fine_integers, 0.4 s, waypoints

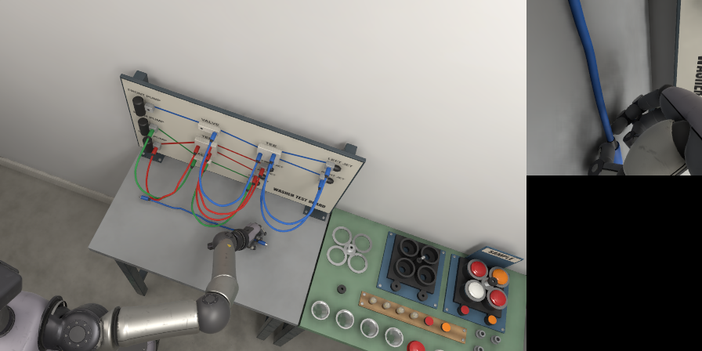R 454 -530 0, -12 -53 -84, 97 -24 1, 5, tips 15 26 89, 15 52 90, 5 36 62, -8 34 55. Base. Camera -23 -455 1443, 45 -3 -89, 15 -98 11
45375,-53028,-12,21356,16768,-6226,518,1455,2646,8929,1501,5201,9033,528,3646,6197,-813,3395,5485,0,0,0

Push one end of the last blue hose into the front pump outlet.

45368,-53076,-138,21358,16774,-6235,0,1437,3121,9033,1500,4589,9153,525,3660,6260,-812,3400,5523,-16,4,-2
